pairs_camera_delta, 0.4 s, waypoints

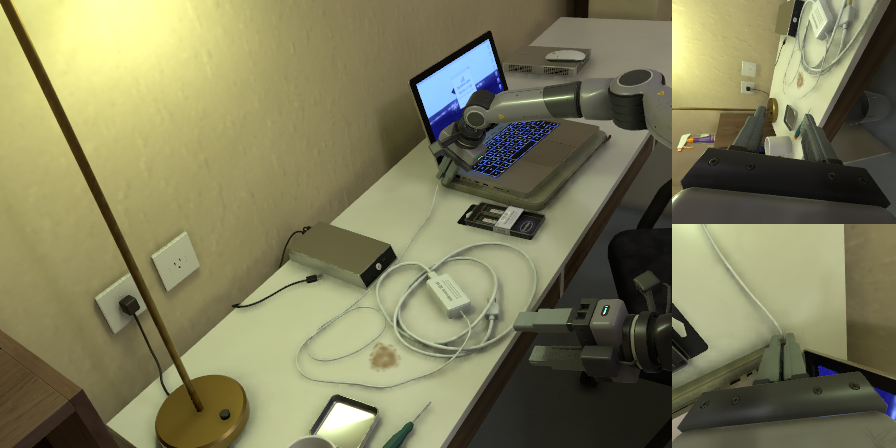R 248 -111 1387, -19 56 80, -70 -65 29, 8. L 261 152 809, -72 11 69, 46 81 36, 50. Camera 780, -18 -81 -56

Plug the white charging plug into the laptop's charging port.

R: position x=+3 y=-3 z=+3 rotation rx=-7.7 ry=+6.5 rz=-6.6 grip=-8 | L: position x=+0 y=+0 z=+1 rotation rx=-0.1 ry=-0.1 rz=+0.2
